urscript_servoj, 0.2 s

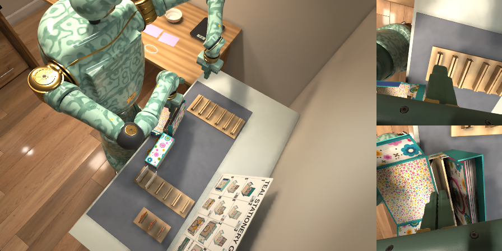R joints 87 1 -100 105 -139 101 155, 335 68 918, 9 1 -100, 98 18 9, 1. L joints 118 63 -119 124 120 -92 -4, 389 283 996, -1 0 -100, 100 0 -1, 0. Torso joints 343. Base. Camera 667 -402 1875, -20 41 -89, 83 55 7
servoj([1.5152, 0.0124, -1.7377, 1.8393, -2.4209, 1.7706, 2.7055]) # right
rq_move(253) # right
servoj([2.0646, 1.0954, -2.0811, 2.1728, 2.0971, -1.5986, -0.0650]) # left
rq_move(255) # left
set_torso([0.343])
set_base([0.000, 0.000, 0.0000])

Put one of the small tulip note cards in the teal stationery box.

servoj([1.5080, 0.0130, -1.7437, 1.8366, -2.4268, 1.7644, 2.7078]) # right
rq_move(255) # right
